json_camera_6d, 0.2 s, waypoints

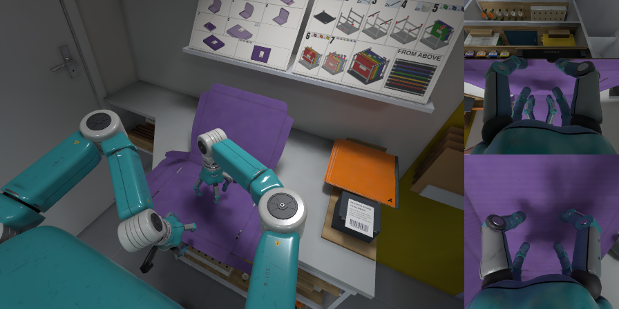R -67 126 800, -6 75 66, -95 17 -27, 67, tips 0 -40 123, 40 0 123, 0 40 123, -40 0 123. L -151 233 678, 17 36 92, -93 38 2, 60, tips 0 37 124, 37 0 123, 0 -37 123, -37 0 123. Base. Camera 678, 6 -74 -67
{"right": {"position": [-0.067, 0.126, 0.800], "rotation": [0.318, 0.643, -0.696, -0.946, 0.172, -0.274], "gripper": 0.067, "thumb": [0.000, -0.040, 0.123], "index": [0.040, 0.000, 0.123], "middle": [0.000, 0.040, 0.123], "ring": [-0.040, 0.000, 0.123]}, "left": {"position": [-0.151, 0.233, 0.678], "rotation": [0.340, 0.855, -0.393, -0.926, 0.378, 0.022], "gripper": 0.060, "thumb": [0.000, 0.037, 0.124], "index": [0.037, 0.000, 0.123], "middle": [0.000, -0.037, 0.123], "ring": [-0.037, 0.000, 0.123]}, "base": [0.000, 0.000, 0.000]}

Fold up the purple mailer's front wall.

{"right": {"position": [-0.069, 0.149, 0.820], "rotation": [0.318, 0.651, -0.690, -0.946, 0.166, -0.279], "gripper": 0.067, "thumb": [0.000, -0.041, 0.123], "index": [0.040, 0.000, 0.123], "middle": [0.000, 0.039, 0.123], "ring": [-0.040, 0.000, 0.123]}, "left": {"position": [-0.153, 0.248, 0.698], "rotation": [0.340, 0.855, -0.393, -0.926, 0.378, 0.021], "gripper": 0.060, "thumb": [0.000, 0.037, 0.124], "index": [0.037, 0.000, 0.123], "middle": [0.000, -0.037, 0.123], "ring": [-0.037, 0.000, 0.123]}, "base": [-0.001, 0.000, 0.000]}
